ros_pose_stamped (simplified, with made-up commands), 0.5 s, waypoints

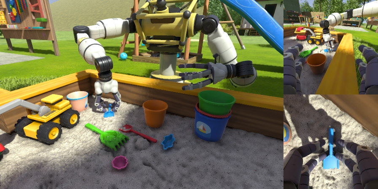R 769 -166 82, -20 -15 -97, -60 80 0, 37, tips 30 -31 235, 29 31 235, -29 30 234, -29 -30 234. L 607 302 333, 33 -93 -15, -94 -34 4, 202, tips 29 117 235, 29 -117 234, -29 -117 234, -29 117 234. Camera 1529 501 599, -81 -43 -39, -47 88 0
right_pose: {position: {x: 0.7694, y: -0.1660, z: 0.0824}, orientation: {x: 0.315, y: -0.940, z: 0.040, w: 0.122}}
right_gripper: {position: 0.0370}
right_thumb: {thumb_x: 0.0295, thumb_y: -0.0314, thumb_z: 0.2346}
right_index: {index_x: 0.0295, index_y: 0.0312, index_z: 0.2346}
right_middle: {middle_x: -0.0295, middle_y: 0.0303, middle_z: 0.2344}
right_ring: {ring_x: -0.0295, ring_y: -0.0302, ring_z: 0.2342}
left_pose: {position: {x: 0.6071, y: 0.3020, z: 0.3327}, orientation: {x: 0.628, y: -0.425, z: 0.522, w: 0.389}}
left_gripper: {position: 0.2017}
left_thumb: {thumb_x: 0.0295, thumb_y: 0.1169, thumb_z: 0.2345}
left_index: {index_x: 0.0295, index_y: -0.1169, index_z: 0.2345}
left_middle: {middle_x: -0.0295, middle_y: -0.1169, middle_z: 0.2345}
left_ring: {ring_x: -0.0295, ring_y: 0.1169, ring_z: 0.2345}

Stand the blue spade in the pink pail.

right_pose: {position: {x: 0.7475, y: -0.1843, z: 0.0900}, orientation: {x: 0.317, y: -0.948, z: 0.010, w: 0.028}}
right_gripper: {position: 0.0381}
right_thumb: {thumb_x: 0.0295, thumb_y: -0.0319, thumb_z: 0.2346}
right_index: {index_x: 0.0295, index_y: 0.0319, index_z: 0.2345}
right_middle: {middle_x: -0.0295, middle_y: 0.0324, middle_z: 0.2351}
right_ring: {ring_x: -0.0295, ring_y: -0.0320, ring_z: 0.2349}
left_pose: {position: {x: 0.6072, y: 0.3016, z: 0.3334}, orientation: {x: 0.628, y: -0.425, z: 0.523, w: 0.389}}
